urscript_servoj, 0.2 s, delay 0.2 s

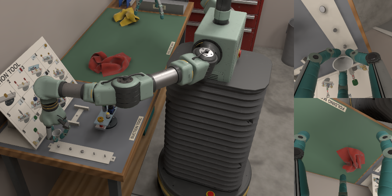R joints 112 41 -77 109 -118 141 110, 410 -191 1058, 0 0 -100, 0 100 0, 142, tips 0 -82 147, 71 41 147, -71 41 147. L joints 103 64 -109 57 -115 106 56, 502 599 860, 0 0 -100, -12 99 0, 12, tips 0 14 146, 12 -7 146, -11 -6 146. Torso joints 248. Base. Camera -156 1327 1784, 28 -73 -63, -93 -36 0
servoj([1.9614, 0.7142, -1.3463, 1.9022, -2.0636, 2.4553, 1.9216]) # right
rq_move(0) # right
set_thumb([0.000, -0.082, 0.147]) # right
set_index([0.071, 0.041, 0.147]) # right
set_middle([-0.071, 0.041, 0.147]) # right
servoj([1.8004, 1.1095, -1.8955, 1.0007, -2.0096, 1.8431, 0.9812]) # left
rq_move(234) # left
set_thumb([0.000, 0.014, 0.146]) # left
set_index([0.012, -0.007, 0.146]) # left
set_middle([-0.011, -0.006, 0.146]) # left
set_torso([0.248])
set_base([0.000, 0.000, 0.0000])

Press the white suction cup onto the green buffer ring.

servoj([1.9613, 0.7136, -1.3467, 1.9014, -2.0639, 2.4550, 1.9213]) # right
servoj([2.0239, 1.2002, -1.9169, 1.3791, -2.1313, 2.0665, 1.1439]) # left
rq_move(255) # left
set_thumb([0.000, 0.004, 0.141]) # left
set_index([-0.002, 0.001, 0.138]) # left
set_middle([0.002, 0.001, 0.138]) # left
set_base([0.000, 0.000, 0.0003])
